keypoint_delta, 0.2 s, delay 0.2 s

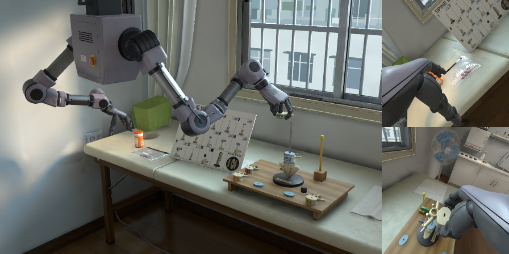R 359 515 1781, 20 95 23, 75 0 -67, 42, tips 15 18 124, 23 75 126, 5 74 125, -12 43 55, -28 40 51. L -369 721 2219, 0 100 0, -80 0 -61, 96, tips 15 12 123, 26 -105 124, 5 -106 125, -16 -106 122, -40 -102 103. Base. Camera 866, 0 30 95, 100 1 0

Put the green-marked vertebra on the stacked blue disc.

R537501497512500490490500509t501511499i500494499m500495499r500500500l500500500 L500500500
